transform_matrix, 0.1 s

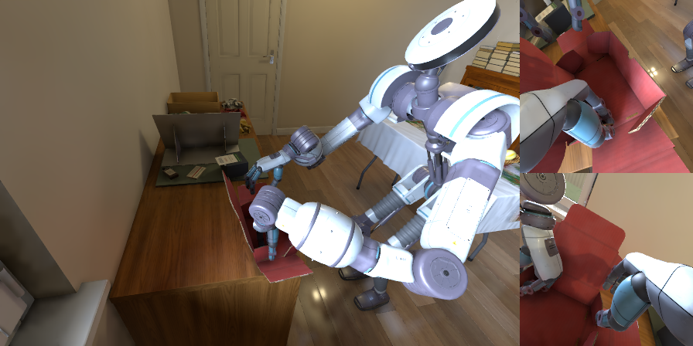R 729 11 137, 28 10 -96, 96 1 28, 48, tips 21 24 153, 30 92 155, 6 92 154. L 744 219 25, -6 37 -93, -7 93 37, 0, tips 25 -46 153, 32 -66 154, 6 -66 151. Base. Camera 926 737 726, -21 -80 -56, -97 23 4
right matrix: -0.042 0.960 0.278 0.729 0.995 0.014 0.101 0.011 0.093 0.281 -0.955 0.137; gripper: 0.048; thumb: 0.021 0.024 0.153; index: 0.030 0.092 0.155; middle: 0.006 0.092 0.154
left matrix: -0.996 -0.067 -0.063 0.744 -0.085 0.926 0.368 0.219 0.034 0.372 -0.928 0.025; gripper: 0.000; thumb: 0.025 -0.046 0.153; index: 0.032 -0.066 0.154; middle: 0.006 -0.066 0.151
base: 0.000 0.000 0.000

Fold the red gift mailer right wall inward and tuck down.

right matrix: -0.034 0.979 0.201 0.730 0.994 0.012 0.108 -0.028 0.103 0.203 -0.974 0.119
left matrix: -0.995 -0.051 -0.088 0.744 -0.082 0.911 0.404 0.222 0.059 0.409 -0.911 0.013; thumb: 0.025 -0.075 0.141; index: 0.028 -0.047 0.146; middle: 0.006 -0.063 0.150
